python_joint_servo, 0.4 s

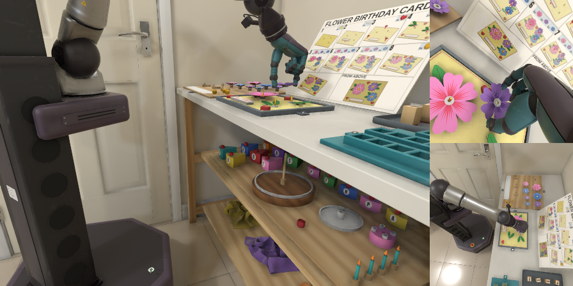R joints 85 35 31 88 0 28 -29, 389 -487 844, 1 0 -100, 83 -56 1, 39, tips 15 9 125, 15 82 126, 6 44 69, -10 41 61, -22 40 56. Torso joints 505. Base. Camera -352 -697 901, 81 50 -31, 52 -85 0
arm.servo_j([1.476, 0.604, 0.547, 1.529, 0.004, 0.489, -0.506])
arm.gripper.move(0.039)
arm.move_thumb(0.015, 0.009, 0.125)
arm.move_index(0.015, 0.082, 0.126)
arm.move_middle(0.006, 0.044, 0.069)
arm.move_ring(-0.010, 0.041, 0.061)
arm.move_little(-0.022, 0.040, 0.056)
torso.move(0.505)
base.move(0.000, 0.000, 0.000)

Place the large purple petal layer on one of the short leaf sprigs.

arm.servo_j([1.506, 0.646, 0.523, 1.503, -0.029, 0.463, -0.479])
arm.gripper.move(0.025)
arm.move_thumb(0.015, 0.012, 0.125)
arm.move_index(0.015, 0.079, 0.126)
arm.move_little(-0.021, 0.040, 0.056)
